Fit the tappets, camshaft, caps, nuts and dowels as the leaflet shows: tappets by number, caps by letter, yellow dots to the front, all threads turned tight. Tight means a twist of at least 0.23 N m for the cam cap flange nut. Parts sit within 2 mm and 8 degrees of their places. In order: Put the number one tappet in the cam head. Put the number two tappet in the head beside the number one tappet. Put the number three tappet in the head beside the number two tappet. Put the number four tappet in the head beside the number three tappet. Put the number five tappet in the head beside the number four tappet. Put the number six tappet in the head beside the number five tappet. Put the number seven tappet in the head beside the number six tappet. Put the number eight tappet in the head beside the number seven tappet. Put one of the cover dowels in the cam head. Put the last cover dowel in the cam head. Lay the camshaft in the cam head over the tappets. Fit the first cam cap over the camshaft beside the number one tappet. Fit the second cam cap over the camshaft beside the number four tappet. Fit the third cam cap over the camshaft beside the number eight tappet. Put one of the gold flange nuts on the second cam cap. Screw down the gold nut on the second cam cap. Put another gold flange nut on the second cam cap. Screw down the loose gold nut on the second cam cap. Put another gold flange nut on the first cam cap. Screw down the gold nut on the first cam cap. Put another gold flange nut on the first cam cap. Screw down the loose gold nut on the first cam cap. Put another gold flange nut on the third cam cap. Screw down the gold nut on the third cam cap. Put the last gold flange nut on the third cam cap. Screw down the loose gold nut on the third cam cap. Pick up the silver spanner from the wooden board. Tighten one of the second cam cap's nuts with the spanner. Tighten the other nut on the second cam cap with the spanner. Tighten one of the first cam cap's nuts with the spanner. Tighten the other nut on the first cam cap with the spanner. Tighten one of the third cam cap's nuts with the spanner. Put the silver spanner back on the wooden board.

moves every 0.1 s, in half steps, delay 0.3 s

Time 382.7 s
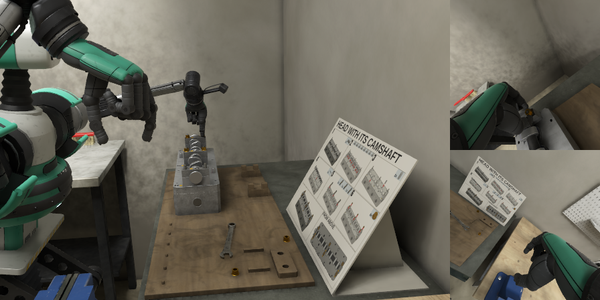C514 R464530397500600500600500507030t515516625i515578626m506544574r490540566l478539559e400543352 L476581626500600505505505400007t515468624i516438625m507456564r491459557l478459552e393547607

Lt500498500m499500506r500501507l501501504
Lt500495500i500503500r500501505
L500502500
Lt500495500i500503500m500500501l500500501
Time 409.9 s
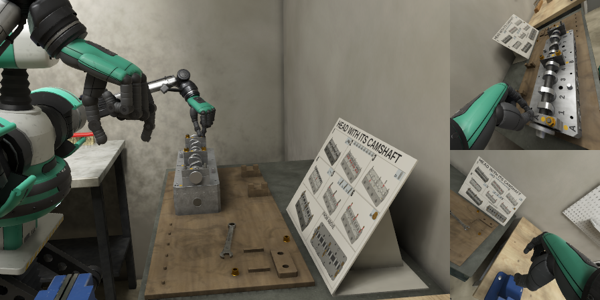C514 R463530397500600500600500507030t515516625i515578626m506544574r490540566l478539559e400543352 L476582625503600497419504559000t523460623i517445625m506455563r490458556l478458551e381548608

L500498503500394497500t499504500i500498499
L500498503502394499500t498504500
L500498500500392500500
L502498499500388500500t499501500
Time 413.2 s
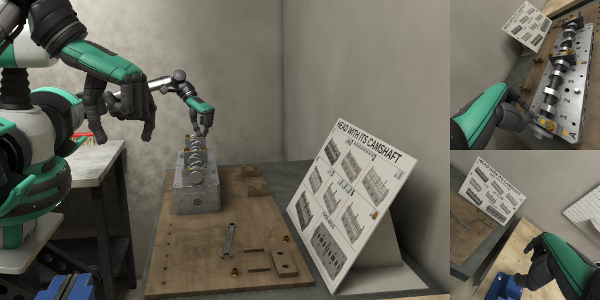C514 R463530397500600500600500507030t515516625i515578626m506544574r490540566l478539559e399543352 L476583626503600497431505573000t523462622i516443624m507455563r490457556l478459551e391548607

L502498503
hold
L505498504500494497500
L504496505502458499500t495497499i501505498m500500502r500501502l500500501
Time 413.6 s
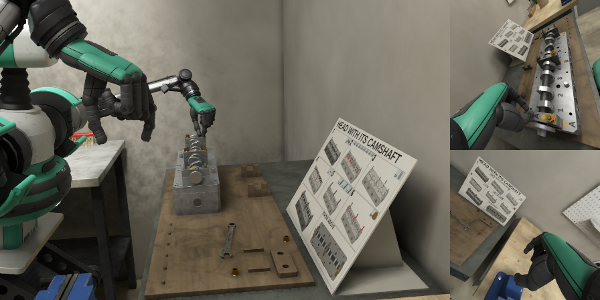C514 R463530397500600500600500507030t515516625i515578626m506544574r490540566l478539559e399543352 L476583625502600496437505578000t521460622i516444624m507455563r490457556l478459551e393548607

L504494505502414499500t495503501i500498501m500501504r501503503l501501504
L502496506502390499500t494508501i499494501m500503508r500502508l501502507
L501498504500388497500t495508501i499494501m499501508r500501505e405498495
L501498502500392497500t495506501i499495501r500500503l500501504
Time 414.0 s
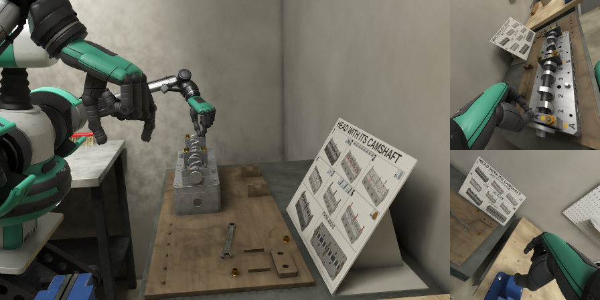C514 R463530397500600500600500507030t515516625i515578626m506544574r490540566l478539559e399543352 L476582625502600497424504565000t520461623i516444624m507455564r490458557l478459552e383548608

L502498499500394497500t498502500m500499503r500500502
L502498496502394499500i499500500m500500502r500500502
L502498496502394499500i500501499r500500502
L502498499502392499500t501500500
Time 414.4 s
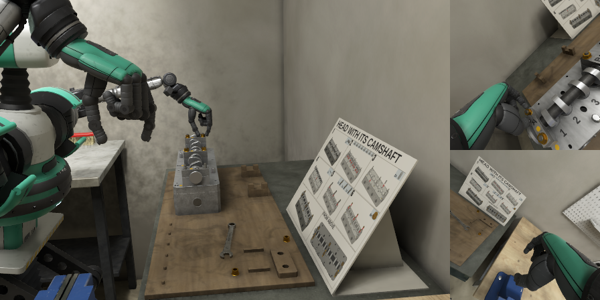C514 R463530397500600500600500507030t515516625i515578626m506544574r490540566l478539559e400543352 L476582626504600500400504494009t514470624i515436626m506456572r490460563l479461559e369547607

L502498499500386500500r500500501
L502500499501382502500
L502500499501380502500
L502498499501392502500
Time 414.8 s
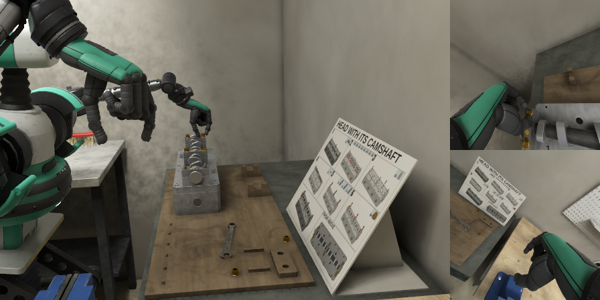C514 R463530397500600500600500507030t515516625i515578626m506544574r490540566l478539559e400543352 L476582626504600503431505428008t514470624i515437625m506456574r490460566l479461559e374546607

L500500497502434503500
L499500498
hold
hold
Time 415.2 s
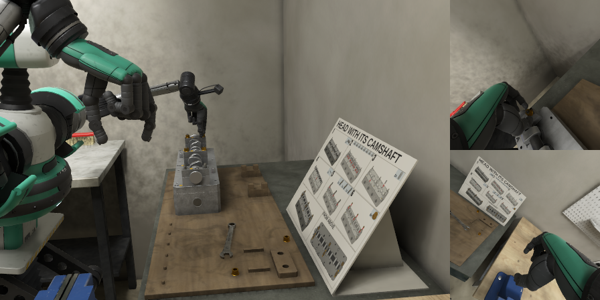C514 R464530397500600500600500507030t515516625i515578626m506544574r490540566l478539559e400543352 L476582626501600505503505400008t515470624i515437625m506456574r490460566l479461559e393550607

hold
L502502499
Lt500496500i500503500
L500502500
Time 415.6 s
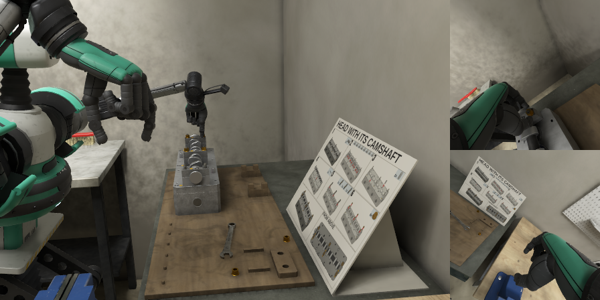C514 R463530397500600500600500507030t515516625i515578626m506544574r490540566l478539559e400543352 L476582626500600506504506400008t515470624i515437625m506456574r490460566l479461559e393550607

L498502501499506498500t500496500i500503500
L498502501499540498500t500497500i500504500
L498500501500578500500t500497500i500499500
L497498500500602500500t501497499i501503499
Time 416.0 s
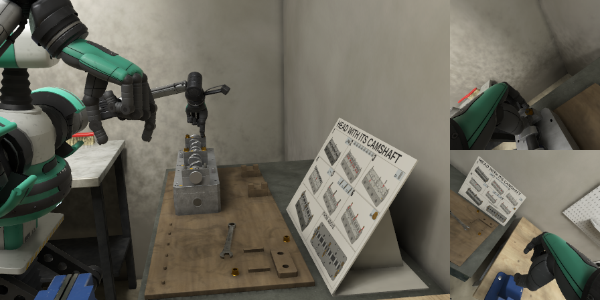C514 R463530397500600500600500507030t515516625i515578626m506544574r490540566l478539559e400543352 L476582626499600506504506400004t515466624i516439625m506456574r490460566l479461559e393550607

L497498500499606498500t501492497i501507497m500500497r500500497l500499498e405486498
L497498500499608498500t501489496i502512496l501500497
L500498500499600498500t499489496m500500497r500500497l501499497
L500496503500566497500t497490496i502512496m500500497r500500497l501499498
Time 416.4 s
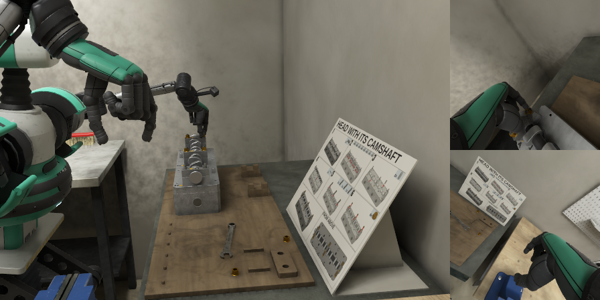C514 R463530397500600500600500507030t515516625i515578626m506544574r490540566l478539559e400543352 L476582626501600505452505412002t516465624i516439625m506456574r490460566l479461559e376547607

Lt497489497m500500497r500500497l500500498
Li501509497m500500497r500500497l500500498
Lm500500497r500500497l500500498
Lt496489496m500500497r500499497l500499498
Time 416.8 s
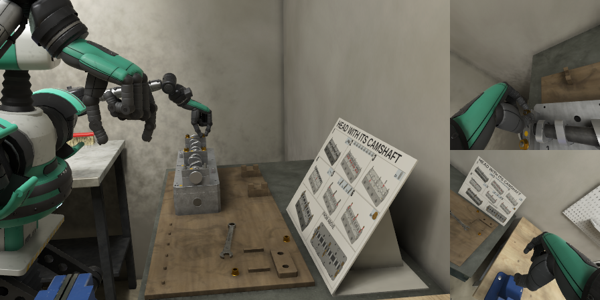C514 R464530397500600500600500507030t515516625i515578626m506544574r490540566l478539559e401543352 L477582625504600503413505451001t519465624i516442624m506456570r490460562l479460556e369546607

Lt496488496i502511497m500500497l500499498
Lm500500497r500499498l500499498
Lr500499499
Lm500499498r500499499l500499499
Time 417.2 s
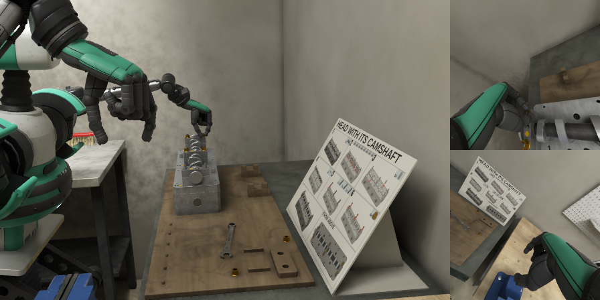C514 R464530397500600500600500507030t515516625i515578626m506544574r490540566l478539559e401543352 L477582625504600502413505452001t520465624i516441625m506456566r490459558l478459553e369546606

Lr499499499
Lr499499499
Lr500499499
hold
Lr500499500
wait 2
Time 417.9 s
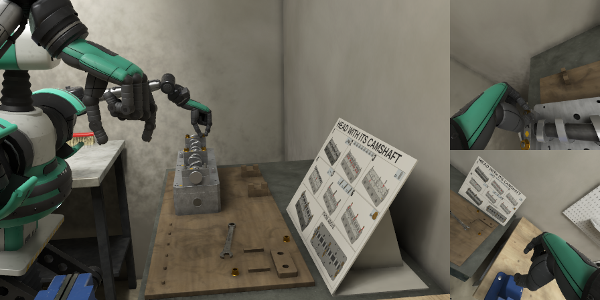C514 R464530397500600500600500507030t515516625i515578626m506544574r490540566l478539559e401543352 L477582625505600502413505452001t520465624i516442625m506455563r490457556l478458551e368546606

Lt495488496
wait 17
Lt494488496
hold
hold
hold
hold
hold
hold
hold
hold
hold
hold
hold
Lt495490497i501509497
Lt498496499i500503499
L496496505t500501500i500499500
L496494505i500499500
L499486498t499502500i500498500
L503478488t499503500i500498500
L515480463500502500500t500504500i500497500
L525488440t498504500m500500502r500500503l500500502
L537502413t497503500i499498500m500501507r500500504l501502505
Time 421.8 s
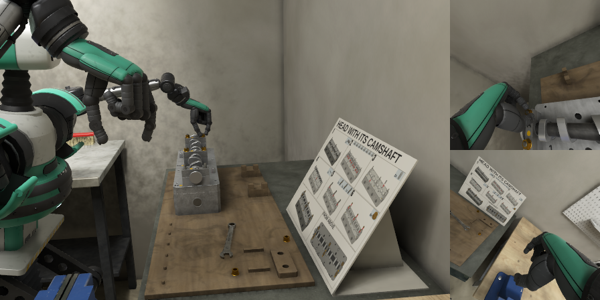C514 R463530397500600500600500507030t515516625i515578626m506544574r490540566l478539559e401543352 L476581625505600503413505451004t520466625i516439625m506455563r490457556l478458551e369546607

L543512393t496502500m500501505r500501504l501503504
L548520382i499499500m500501507r500502506l501502504
L548522379m500500505r500502504l500500503
L548524379m500500505r500502503l500500503e581512500
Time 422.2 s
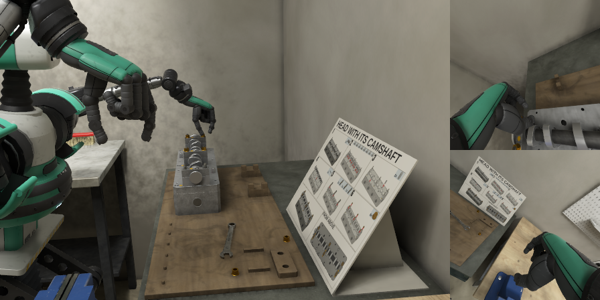C514 R463530397500600500600500507030t515516625i515578626m506544574r490540566l478539559e401543352 L482579612505600502412505452010t517471625i516436625m506456567r490457559l478459554e376547607

L550524378r500500502e586510494
L550522378500502500500r500500502e593508486
L547526378e601514477
L550524378e601514470
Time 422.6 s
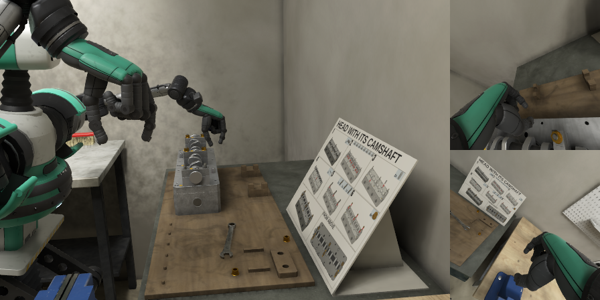C514 R463530397500600500600500507030t515516625i515578626m506544574r490540566l478539559e400543352 L491584587505600502412505452011t515471625i515435626m507456573r490460564l478461558e391549607

L550524378l500500501
L548522379
L547526378
L547524378500502500500e597512432
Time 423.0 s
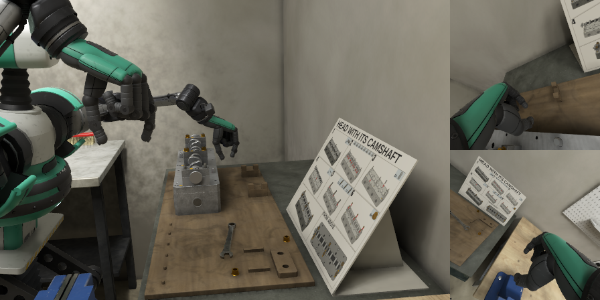C514 R464530397500600500600500507030t515516625i515578626m506544574r490540566l478539559e399542352 L501589562504600502412505453011t515471625i515435626m507456574r490460566l478461559e412552601

L548524376e591508424
L548522379e585510417
L548522379e577512407
L547524378e570510400
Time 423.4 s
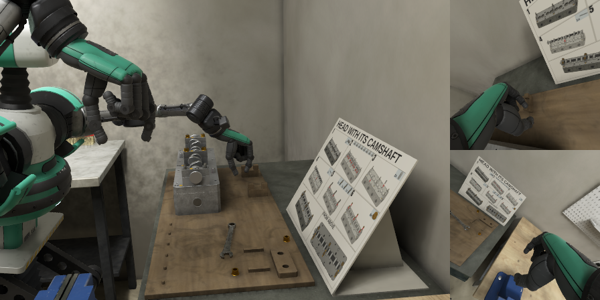C514 R463530397500600500600500507030t515516625i515578626m506544574r490540566l478539559e400543352 L510594537504600502412504453011t515471625i515435626m507456574r490460566l478461560e432555587

L547522378e562508391
L547524378499502498500e551508390
L548522382e542506384
L545520392e531504387
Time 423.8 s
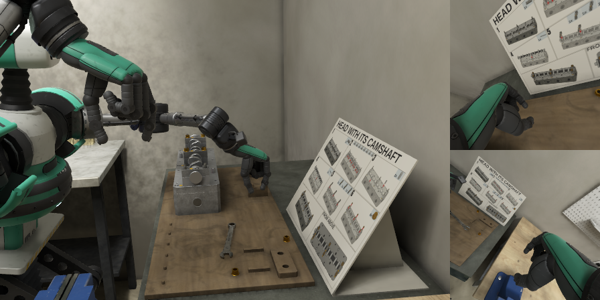C514 R463530397500600500600500507030t515516625i515578626m506544574r490540566l478539559e400543352 L520599512503600502412504453011t515471625i515435626m507456574r490460566l478461560e447557566

L537518408
L527512434
L517506459
L509502483
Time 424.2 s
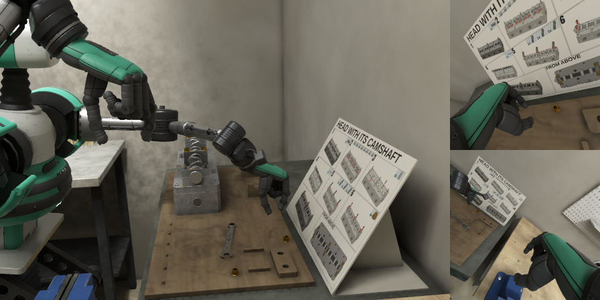C514 R464530397500600500600500507030t515516625i515578626m506544574r490540566l478539559e400543352 L529604489503600502411504454011t515471625i515435626m507456574r490460566l478461560e453558543

hold
hold
L500500500
L500500500
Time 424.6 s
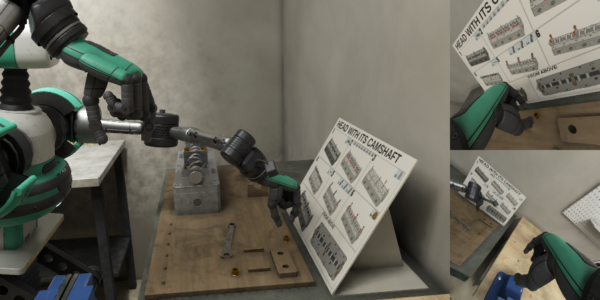C514 R463530397500600500600500507030t515516625i515578626m506544574r490540566l478539559e400543352 L532605481504600502411504454011t515471625i515435626m507456574r490460566l478461560e454558536

hold
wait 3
L498498501
hold
hold
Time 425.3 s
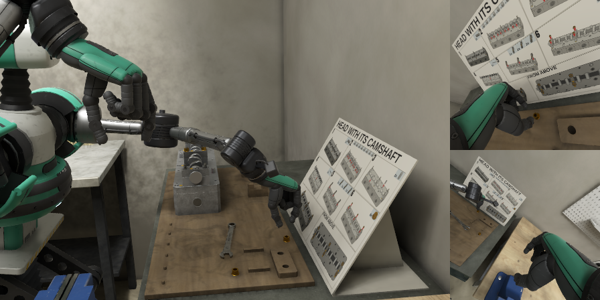C514 R463530397500600500600500507030t515516625i515578626m506544574r490540566l478539559e400543352 L532605481504600502411504454011t515471625i515435626m507456574r490460566l478461560e454559536

hold
L500512500502486499500
L501526502502474499500
L500538500500474500500
L500538500500480500500
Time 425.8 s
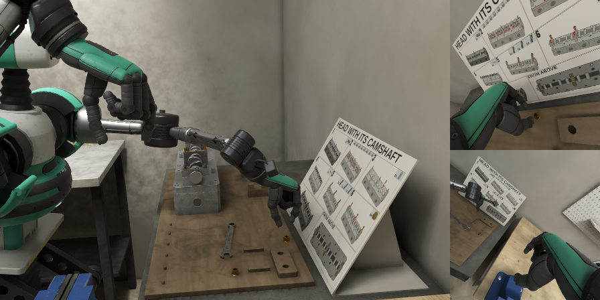C514 R463530397500600500600500507030t515516625i515578626m506544574r490540566l478539559e400543352 L532605481504600502412504454011t515471625i515435626m507456574r490460566l478461560e454559535

L500532500500488500500
L500522500
L500514500
L500508500
